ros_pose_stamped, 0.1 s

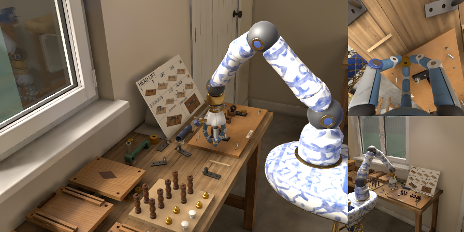R 472 -40 63, 0 1 -100, 47 -88 -1, 19, tips 0 -18 147, 15 8 146, -15 9 146. Base. Camera -14 1174 893, 43 -77 -47, -88 -46 -5
pose: {position: {x: 0.4716, y: -0.0403, z: 0.0633}, orientation: {x: -0.970, y: -0.241, z: -0.003, w: 0.004}}
gripper: {position: 0.0191}
thumb: {thumb_x: 0.0000, thumb_y: -0.0181, thumb_z: 0.1465}
index: {index_x: 0.0150, index_y: 0.0084, index_z: 0.1462}
middle: {middle_x: -0.0148, middle_y: 0.0090, middle_z: 0.1460}
base: {forward: 0.0000, left: 0.0000, turn_left: 0.000}

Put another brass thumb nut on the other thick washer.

pose: {position: {x: 0.4627, y: -0.0814, z: 0.0721}, orientation: {x: -0.999, y: -0.052, z: -0.002, w: 0.000}}
gripper: {position: 0.0043}
thumb: {thumb_x: 0.0000, thumb_y: -0.0052, thumb_z: 0.1407}
index: {index_x: -0.0008, index_y: -0.0025, index_z: 0.1374}
middle: {middle_x: -0.0010, middle_y: 0.0002, middle_z: 0.1382}
